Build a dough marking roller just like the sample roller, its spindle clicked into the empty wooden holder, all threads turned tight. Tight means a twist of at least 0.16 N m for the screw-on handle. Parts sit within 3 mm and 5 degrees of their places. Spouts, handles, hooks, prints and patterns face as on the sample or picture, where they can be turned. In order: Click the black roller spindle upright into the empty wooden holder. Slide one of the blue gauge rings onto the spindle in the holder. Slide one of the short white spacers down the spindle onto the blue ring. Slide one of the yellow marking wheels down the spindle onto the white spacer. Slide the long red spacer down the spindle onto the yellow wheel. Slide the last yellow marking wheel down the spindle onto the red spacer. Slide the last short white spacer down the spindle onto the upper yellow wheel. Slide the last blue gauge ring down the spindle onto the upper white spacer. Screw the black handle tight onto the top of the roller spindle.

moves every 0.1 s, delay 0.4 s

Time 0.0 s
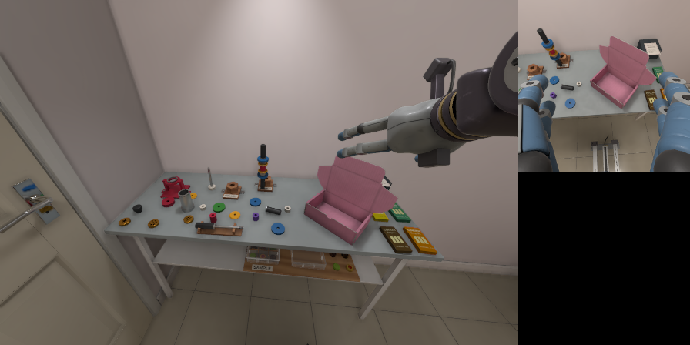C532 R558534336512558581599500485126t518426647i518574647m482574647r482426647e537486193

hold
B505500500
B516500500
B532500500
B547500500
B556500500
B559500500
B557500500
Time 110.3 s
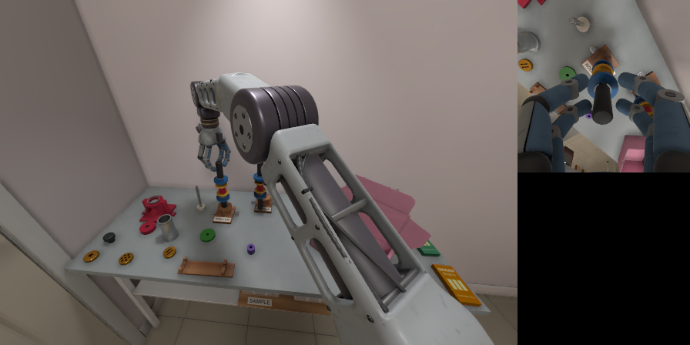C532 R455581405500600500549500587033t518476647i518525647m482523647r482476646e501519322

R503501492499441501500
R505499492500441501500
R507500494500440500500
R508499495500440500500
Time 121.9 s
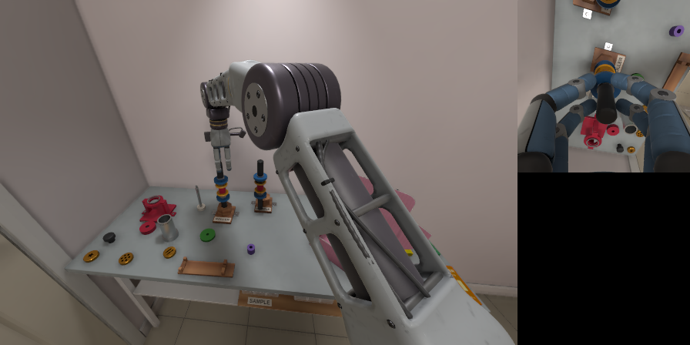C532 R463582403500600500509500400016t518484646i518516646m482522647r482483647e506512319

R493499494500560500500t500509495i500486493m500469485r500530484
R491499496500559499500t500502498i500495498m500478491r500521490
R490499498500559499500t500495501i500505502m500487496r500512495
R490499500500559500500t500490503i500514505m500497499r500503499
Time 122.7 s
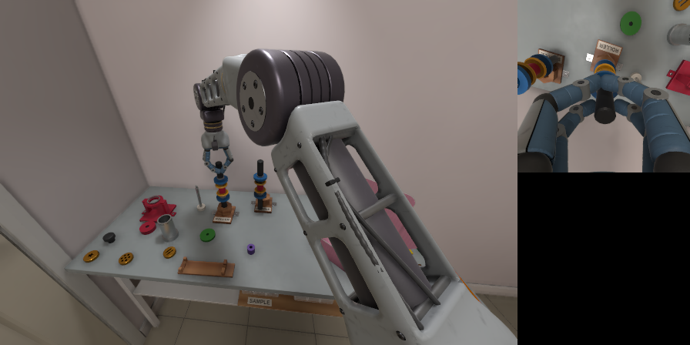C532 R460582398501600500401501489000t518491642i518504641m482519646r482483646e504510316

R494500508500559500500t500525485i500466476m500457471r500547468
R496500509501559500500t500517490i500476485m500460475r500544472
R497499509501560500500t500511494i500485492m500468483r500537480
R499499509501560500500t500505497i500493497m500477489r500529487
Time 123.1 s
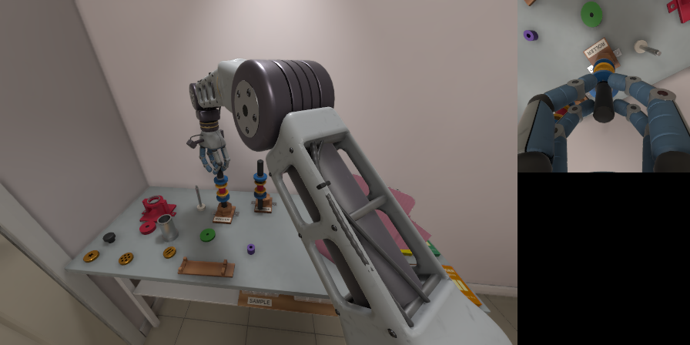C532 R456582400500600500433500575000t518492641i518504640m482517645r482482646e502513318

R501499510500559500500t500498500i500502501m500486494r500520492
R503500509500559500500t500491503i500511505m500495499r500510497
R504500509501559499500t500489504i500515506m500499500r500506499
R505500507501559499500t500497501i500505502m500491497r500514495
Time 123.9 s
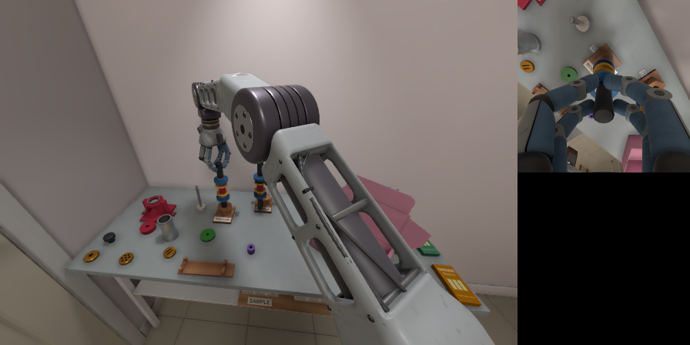C532 R456582406500600500582500558014t518483644i518513644m482519646r482481647e501520324

R509499498500557499500t500510494i500485492m500465482r500535480
R507499497500547500500t500504498i500494497m500474488r500527487
R505500497501534500500t500497501i500502502m500483494r500518493
R502500499500519500500t500491503i500512505m500493498r500508497
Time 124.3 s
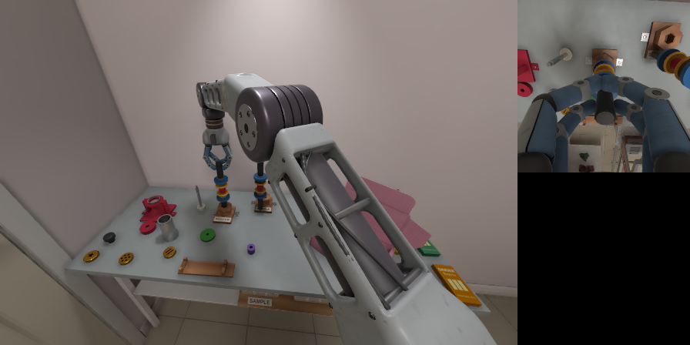C532 R460582407500600500597500476000t518493641i518503639m482518646r482484646e503518323

R501500500t500488504i500515506m500497499r500504499
Rt500497501i500505502m500488496r500512495
Rt500515493i500481489m500469485r500529484
Rt500529484i500462474m500455472r500544470
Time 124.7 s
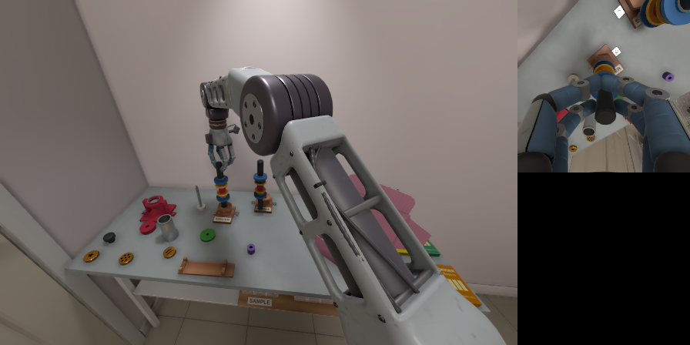C532 R462582406500600500567500426000t518491642i518504640m482519646r482484646e505515322

Rt500526485i500466476m500454470r500545469
Rt500517491i500477485m500458474r500542473
R500499500t500510494i500486492m500465481r500534480
Rt500507495i500489494m500468484r500531483
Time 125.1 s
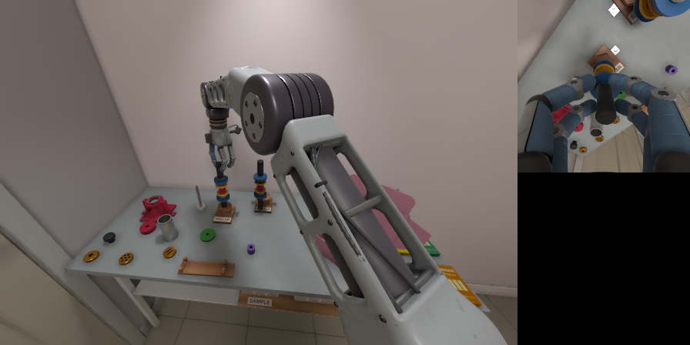C532 R462582406500600500565500424000t518492641i518504640m482519646r482484646e505515322

R500499500500499500500t500497500i500502501m500480492r500518492
R499499501500494500500t500485504i500518506m500497499r500500499
R498499502500486500500t500480506i500526508m500504501r500492501
R497499503500473500500t500484505i500522507m500505501r500492501
R494499504500457500500t500493502i500511503m500504501r500492501
R492501503500446500500r500497500
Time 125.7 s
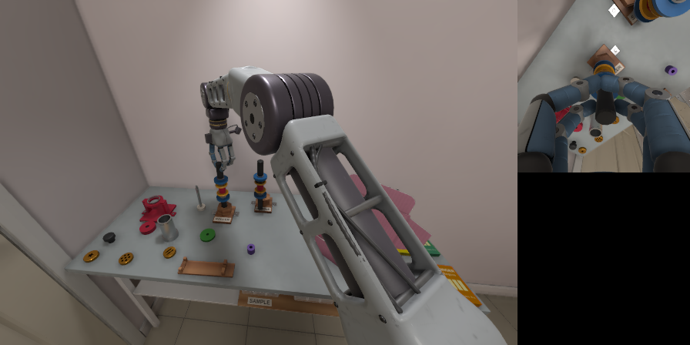C532 R462582406500600500567500426001t518489641i518506640m482519646r482483646e505516322

R491501502500441501500t500501500i500499500m500501500
R491500500500440501500r500501500
R491500498500440500500t500502500m500499500
R492500496500440500500i500499500
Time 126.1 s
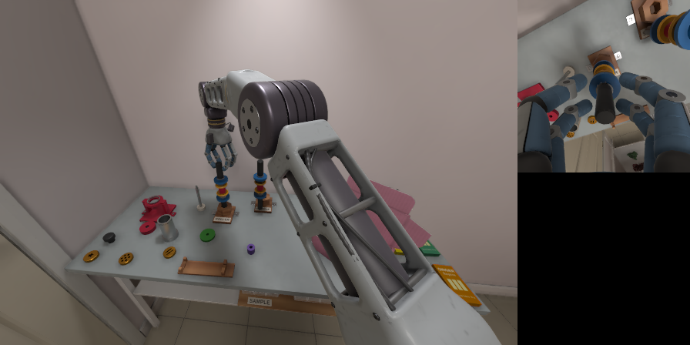C532 R460582407500600500596500472037t518473646i518526647m482524647r482475647e503519323

R493500494500440500500i500499500
R494500493499440501500i500499500
R495500492499440501500i500499500
R498500492500440500500t500501501i500499500
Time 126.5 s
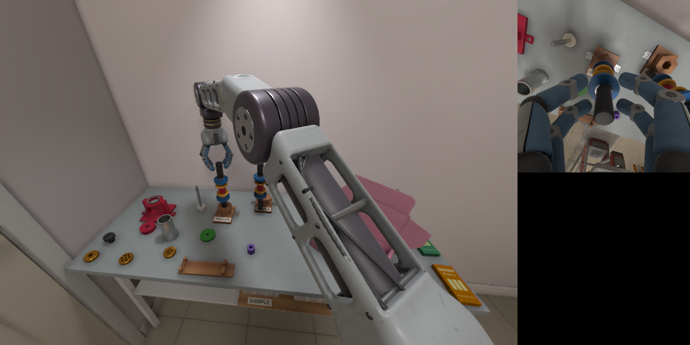C532 R457582407500600500584500554035t518475646i518525647m482524647r482476647e501520323

R499500491500439500500
R501500491500440500500t500501500i500499500
R503501491499440501500
R505499492500440501500
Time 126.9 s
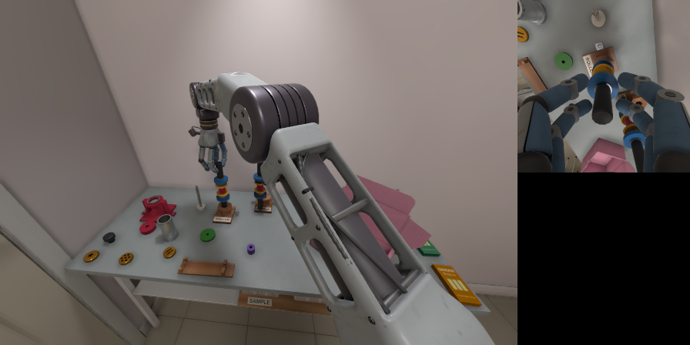C532 R455582403500600500514500599033t518476646i518524647m482523647r482476647e501518321

R507500494500440500500
R508499495500440500500
R508500497499440500500
R509500499499440500500
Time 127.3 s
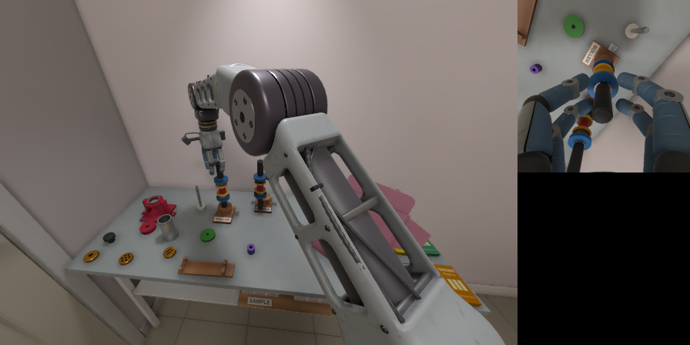C532 R456582400500600500435500576031t518477646i518524647m482523647r482476647e502513318

R509500501500440500500
R509499502500440501500
R508500504500440501500
R507500506500440500500
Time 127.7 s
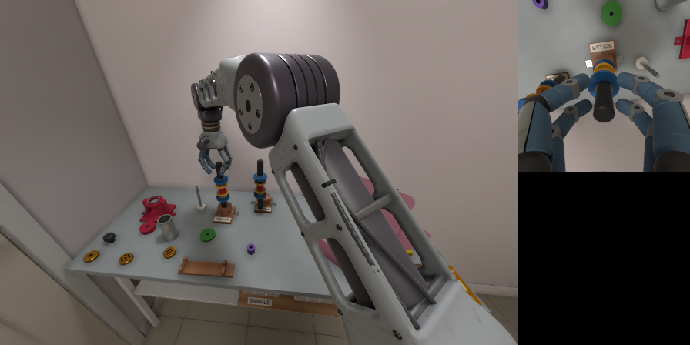C532 R459582398500600500400500500031t518477646i518524647m482523647r482476647e504510316

R505500507500439500500
R504501507500445500500
R502500506500457500500
R501499504500473500500
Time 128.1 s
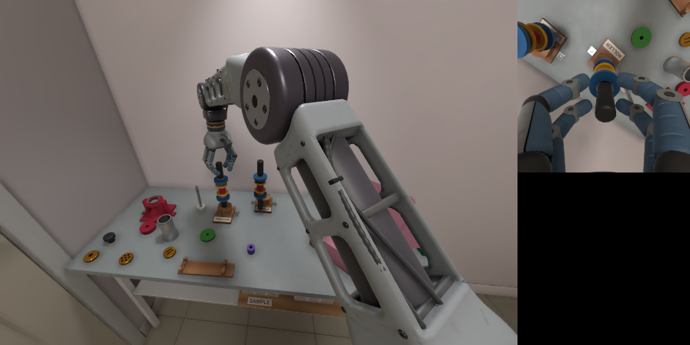C532 R462582400500600500434500425031t518477646i518524647m482523647r482476647e506509317

R500500502500487500500
hold
hold
hold
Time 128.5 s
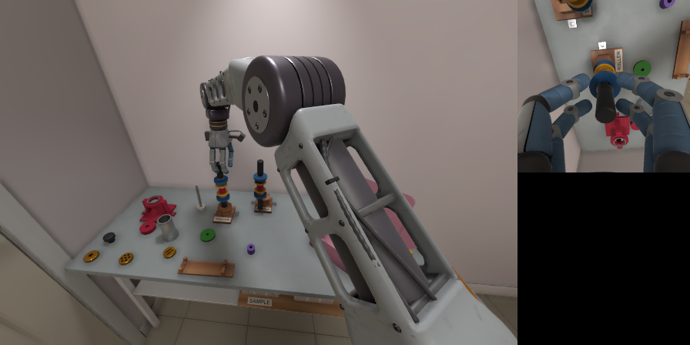C532 R463582402500600500490500400031t518477646i518524647m482523647r482476647e506511319

R500500500500501500500t500503500i500496500m500496500r500503500
R501500500500502500500t500506500i500494500m500494500r500505500
R501500500500502500500t500504500r500505500
Rt500504501i500494500m500499500r500505500
Rt500504500i500495500m500500499r500505500
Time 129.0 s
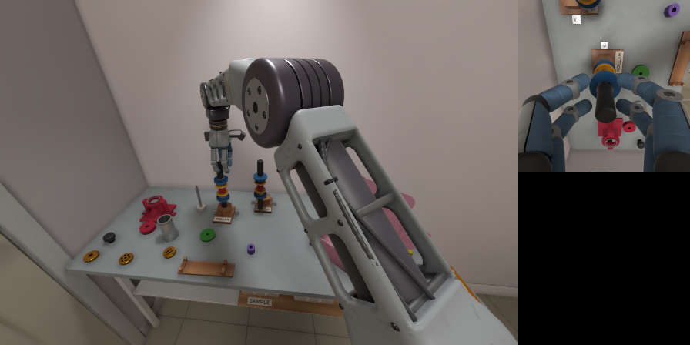C532 R463582402500600500493500400030t518477646i518523647m482523647r482477647e506511319

R500501500500503500500t500505500r500505500
R500501498500512500500t500507497i500488496m500484495r500512496
R499501496500523499500t500517491i500474486m500468486r500527486
R497501494500540499500t500524485i500464475m500456475r500539475
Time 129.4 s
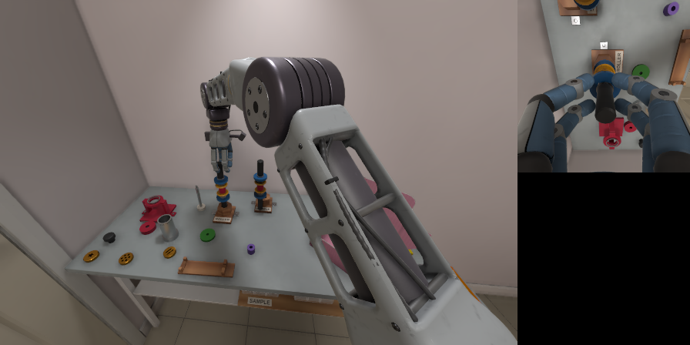C532 R464582402500600500492500400018t518483647i518516647m482521647r482482647e506511319

R496500493500553500500t500517490i500475483m500460478r500536478
R494500493500560500500t500510495i500486492m500468485r500528485
R492500494500561500500t500502499i500495498m500477491r500519492
R491500496500562499500t500495501i500505502m500487496r500509496
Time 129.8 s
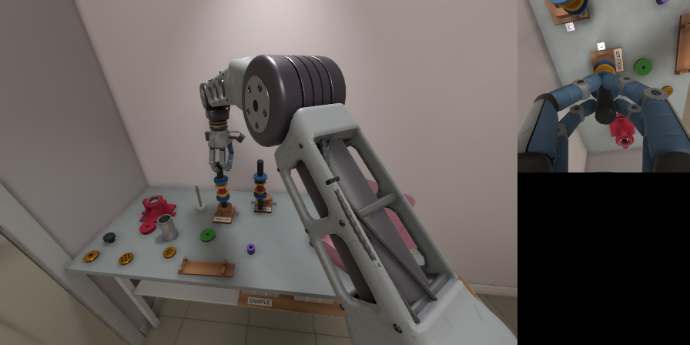C532 R463582401501600500460500408000t518493642i518503641m482519646r482485646e506510318

R490500499501562499500t500491503i500511504m500494499r500503499
R490500501501562500500
R491500503501561500500t500501500i500501500m500487496r500512496
R492501505500561500500t500517492i500478488m500469485r500531485
